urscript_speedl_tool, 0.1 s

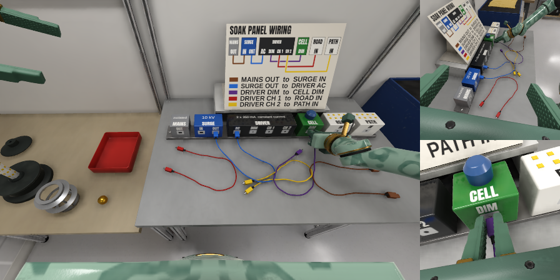R 408 505 432, 3 56 83, 100 -1 -3, 12. L -287 132 299, 89 39 23, 16 22 -96, 110. Base. Head 0 52. Camera 565, 0 79 62, 100 0 0

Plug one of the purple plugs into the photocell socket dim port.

speedl(in_tool([0.009, 0.000, 0.008, 0.00, 0.00, 0.00]), a=5) # right
rq_move(255) # right
speedl(in_tool([0.000, 0.000, 0.000, 0.00, 0.00, 0.00]), a=5) # left
rq_move(0) # left
set_base([0.000, 0.000, 0.00])
set_head([0.00, 0.00])
